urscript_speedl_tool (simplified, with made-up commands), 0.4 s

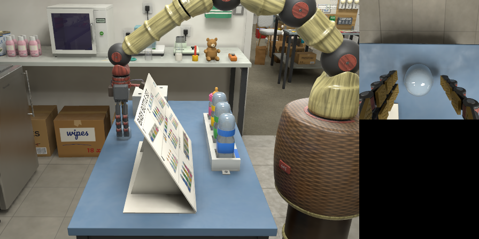R -208 538 1206, 0 100 0, -6 0 100, 78. Base. Camera 578, 0 39 92, 100 -1 0

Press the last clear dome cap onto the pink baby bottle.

speedl(in_tool([-0.003, -0.002, 0.028, 0.00, 0.00, 0.00]), a=5)
rq_move(177)
set_base([0.000, 0.000, 0.000])
